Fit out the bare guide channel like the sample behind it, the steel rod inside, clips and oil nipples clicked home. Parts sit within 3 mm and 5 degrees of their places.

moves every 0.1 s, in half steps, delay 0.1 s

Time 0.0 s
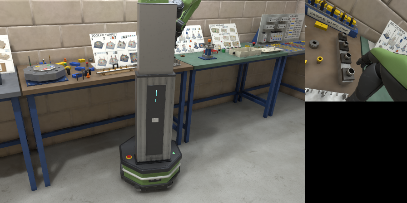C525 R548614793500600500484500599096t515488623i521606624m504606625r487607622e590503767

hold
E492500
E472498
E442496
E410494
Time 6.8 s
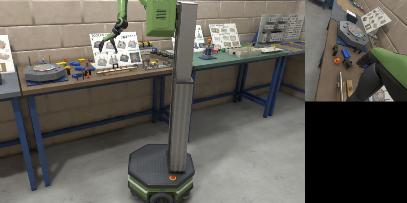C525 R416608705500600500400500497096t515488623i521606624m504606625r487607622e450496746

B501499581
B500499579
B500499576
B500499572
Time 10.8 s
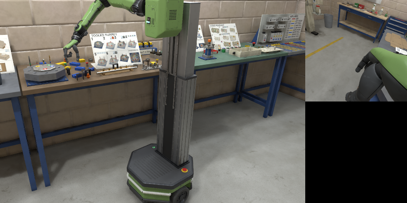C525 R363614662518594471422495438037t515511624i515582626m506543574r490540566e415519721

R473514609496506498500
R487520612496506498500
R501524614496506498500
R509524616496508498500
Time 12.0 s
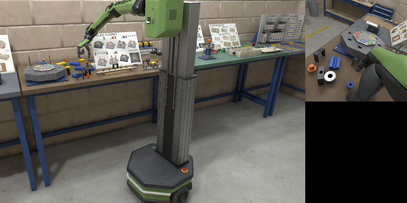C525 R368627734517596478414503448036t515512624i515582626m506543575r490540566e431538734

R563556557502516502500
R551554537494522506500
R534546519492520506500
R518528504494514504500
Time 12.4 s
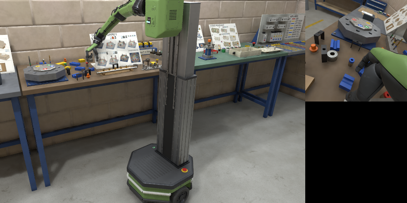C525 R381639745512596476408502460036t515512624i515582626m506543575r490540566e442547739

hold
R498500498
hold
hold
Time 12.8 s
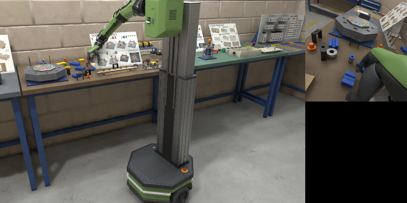C525 R381640745511596475407501463036t515512624i515582626m506543575r490540566e443548739

R494506492504498502500
R486512480510496504500
R481520472516494506500
R481528472520494508500
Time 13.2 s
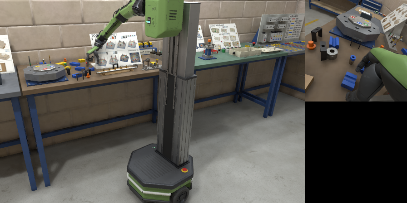C525 R379642743509597479408501461036t515512624i515582626m506543575r490540566e443547739

R488534480522496511500
R498534490522500511500t500503500i500498500
R502528494518500508500t500506500i500495500m500500499
R502520496514500506500t500502500i500499500
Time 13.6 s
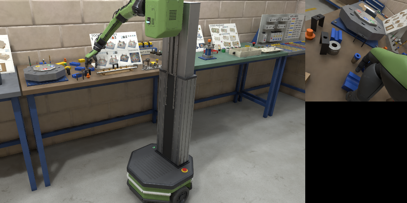C525 R377649740503600495409500459034t515513624i515581626m506543575r490540566e443548739

R500512498508500504500t500504500i500495500
Rt500504500i500495500
hold
Rt500504500i500495500
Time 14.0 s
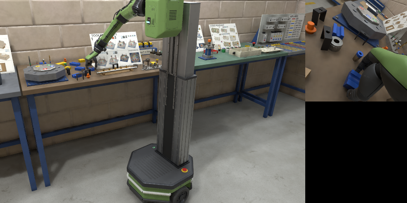C525 R377652739500600500409500459026t515519624i516575626m506543574r490540566e444549739

Rt500504500i500495500m500500501
Rt500504500i500494500
Rt500508498i500491498m500500499
Rt501519495i502480494m500500497r500500497
Rt502530490i504471489m500500497
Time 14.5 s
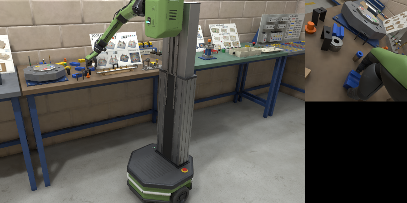C525 R377651739500600500409500459022t515521624i515571626m506543573r490540565e444549739

Rt503531490m500500497r500500497
R500488500498498496500t503532490i504470490m500500497r500500497
R498474500496496490500m500500497
R496462502492494486500m500500497r500500497
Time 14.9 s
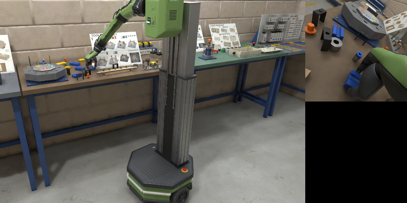C525 R377650739503600499409502458020t515522624i514570625m506543569r490541561e443548739

R494454504488492486500i506470489m500500497
R494442504482490484500m500500497r500501497
R494434504480488484500
R474446481486494492500i498470488m500501498r500501498
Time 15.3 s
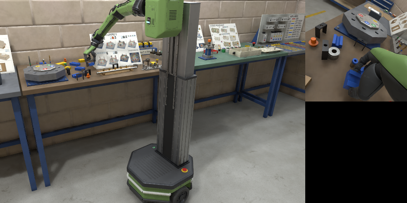C525 R376639740515598489413508452019t513523624i523570626m506543565r490541558e437542737

R447468449496502502500t508530490i496470488m500501498r500501499
R430486424500512510500
R426496412500520516500t510531490m500501499r500501499
R434500410500524520500
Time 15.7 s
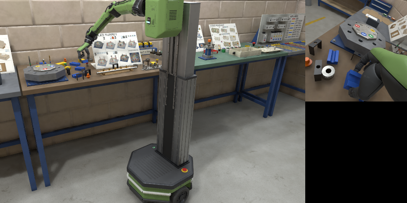C525 R364633728512598484411504455020t513522624i520570626m506544563r490542556e431538734

R446500411500524520500
R462500415502526520500
R476498421506526516500
R494500426508524512500
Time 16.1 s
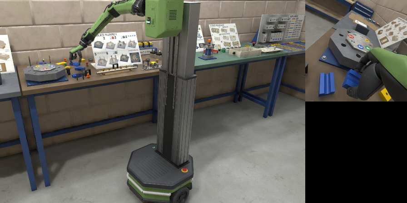C525 R353633710495599485404491472021t517522624i520570626m506545563r490543556e430537733

R512502428508522510500
R538506431508518506500
R560506431506516502500
R563498445508520502500t506532489
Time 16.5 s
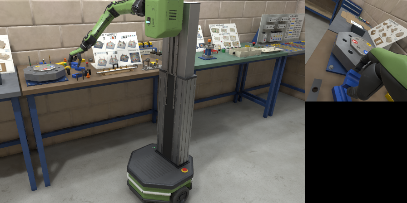C525 R360634693488599492402487487021t517522624i520570626m506545563r490543556e430538733

R557490467512524504500
R562490481512524502500
R576498490510522498500
R572506498504518496500
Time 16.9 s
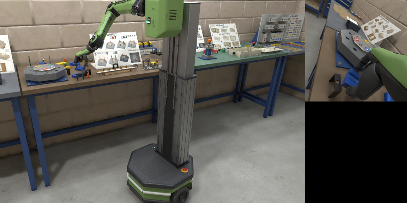C525 R371633688486599502401486502021t520522624i520570626m506545563r490543556e429537733

R556512505500514496500
R532512509498508496500
hold
hold
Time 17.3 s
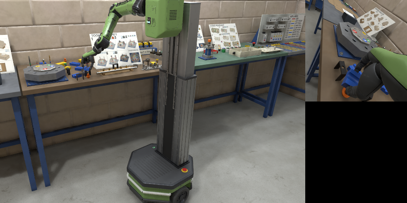C525 R382635689489599503401488511021t520522624i520570626m506545563r490543556e433540735

hold
R502498500500500500500
R502498500 B497500495
B492500486
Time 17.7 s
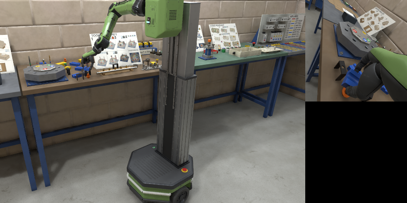C525 R381635689489599503401489511021t520522624i520570626m506545563r490543556e432539735

B485500473
B479501460
R504498506 B472501448
B467502440
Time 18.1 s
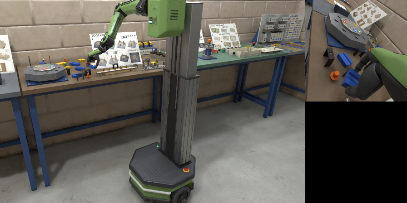C525 R392635705490599504403489520021t521522624i520570626m506545563r490543556e443539744

B463502433
R504498499t501531490 B460503427
B458503424
R504498499500500502500 B457503422
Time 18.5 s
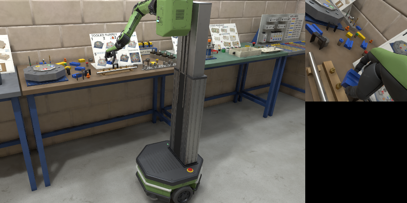C525 R421635738491599506409489539021t521522624i520570626m506545563r490543556e477538765

B456504421
B457504423
R500498500500500500500 B459503429
R499498498 B463503436
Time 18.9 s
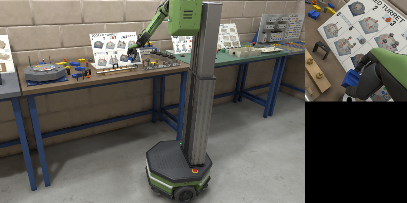C525 R463635769492599509420489560021t520522624i520570626m506545563r490543556e524539781

B467502442
B473502451
B478502462
R496500498 B484501472
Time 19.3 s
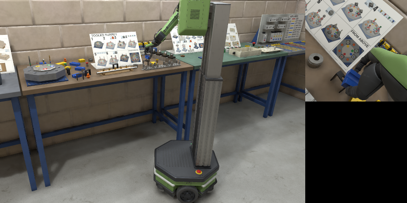C525 R496635783494599510432489572021t520522624i520570626m506545563r490543556e560539786

B491501485
hold
hold
R496500498
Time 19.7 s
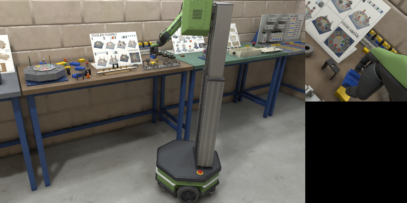C525 R504635786494599510434488574021t520522624i520570626m506545563r490543556e572539786

hold
hold
hold
hold
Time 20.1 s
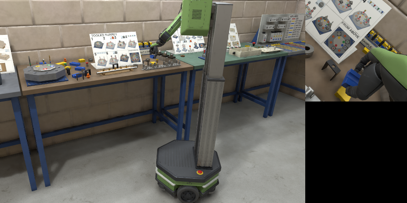C525 R504634786494599510434488574021t520522624i520570626m506545563r490543556e572539786

hold
R500494484501502502500 B500500500
R501486467503506503500
R502486448504514502500
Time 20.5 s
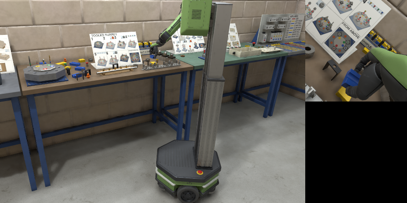C525 R503634784494599511435488575021t520522624i520570626m506545563r490543556e573540786

R503492434502518499500
R504504425496520493500
R502512432493518485500
R501524449490516485500
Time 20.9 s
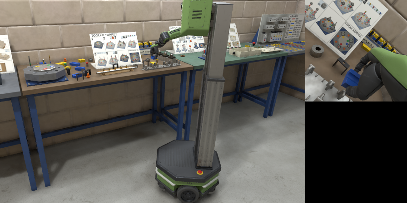C525 R505633770498599511446490583021t520522624i520570626m506545563r490543556e587568772

R502530469490512488500
R504522486
hold
R502500499500502500500
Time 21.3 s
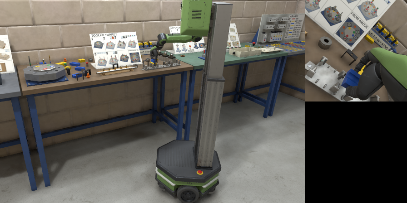C525 R505638764506600505451498587021t520522624i520570626m506545563r490543556e587584760

hold
R499500498500500500500
hold
R502504499498502504500
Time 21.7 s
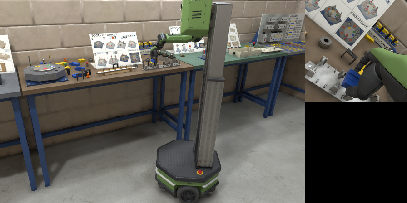C525 R505638764506600505452499587021t520522624i520570626m506545563r490543556e587585759

R502510499497504505500
R502512499497502503500
R500510500
R500508500
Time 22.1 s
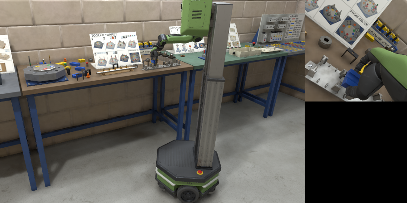C525 R506640763504600503453499588021t520522624i520570626m506545563r490543556e588584759

R500506500
R500506500498500501500
R499506498
hold
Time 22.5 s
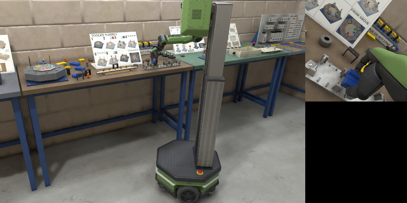C525 R506641764504600502453500588021t520522624i520570626m506545563r490543556e588585758

hold
R500500500
hold
hold
R500504500
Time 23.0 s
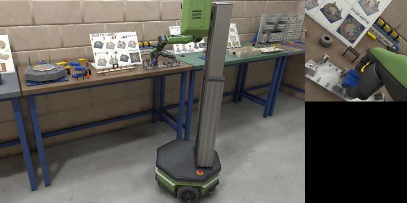C525 R506642764503600502453500588021t520522624i520570626m506545563r490543556e588585758

R500508500499500498500
R500510500
R500510500
R500508500
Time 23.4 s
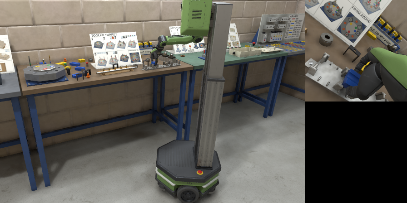C525 R506643764504600501453501588021t520522624i520570626m506545563r490543556e588586757

R500508500497500500500
R500510500
R500510500
R500510500
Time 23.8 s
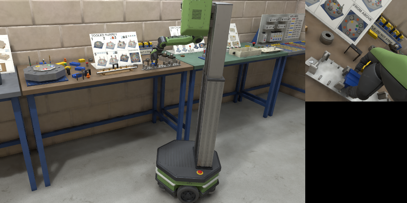C525 R506645764504600500453502588021t520522624i520570626m506545563r490543556e588586757

R500510500
R500510500499500498500
R500510500
R500512500
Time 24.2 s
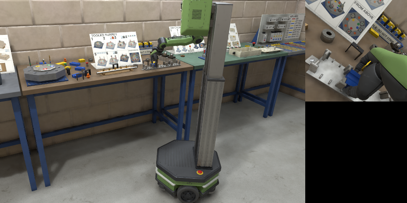C525 R506647764505600500453503588021t520522624i520570626m506545563r490543556e588587756

R500512500498500501500
hold
hold
R500504500
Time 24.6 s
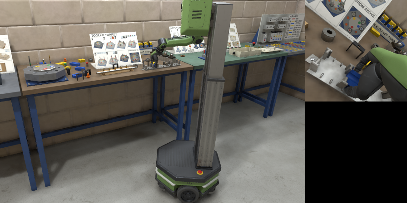C525 R506648764504600499453503588021t520522624i520570625m506545563r490543556e588588755

R498502501t501524494i500476492
Rt500508498i499492498
Rt500499500i500501500
R501502502t500499500i501503500
Rt500498500i501504500
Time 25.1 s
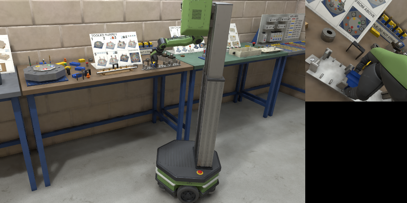C525 R505649764504600499453503588024t519519625i519571625m506545563r490543556e588588755

Rt500497499i501504500
Ri500502500
Rt499497500m500499502r500499502
R499496498t498495500i498505500m500499505r500499505
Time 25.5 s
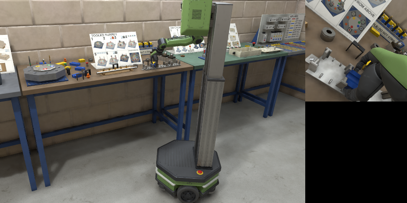C525 R506649764504600499453503588029t519516624i520575625m506545563r490543556e588587755

R499476498503500500500t497495500i497507500m500498507r500497506
R499456498506500500500t497497500i496506500m500499507r500498506
R502448499507500502500m500500506r500499505
R502450499507502502500
